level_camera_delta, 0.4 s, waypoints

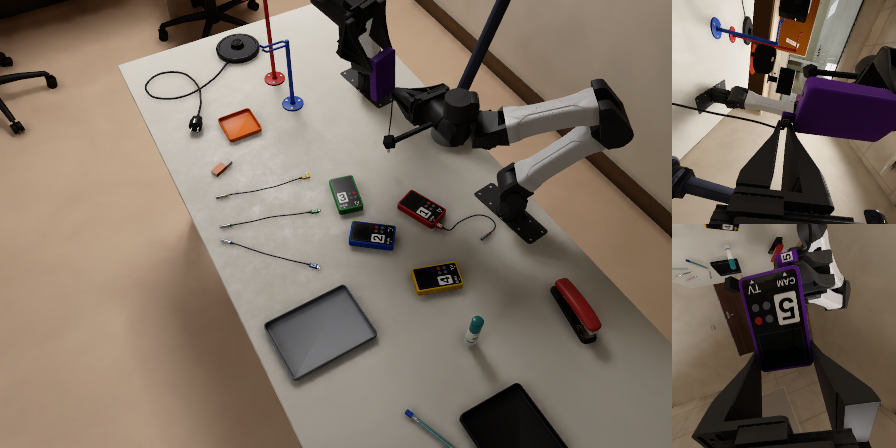R 82 802 1036, 70 21 -69, 71 -3 71, 65. L 123 900 1042, -48 3 88, -2 -100 2, 10. Camera 1178, -1 80 60, 100 1 0

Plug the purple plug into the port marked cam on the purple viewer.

R500499500500500500490 L500503500501500498515
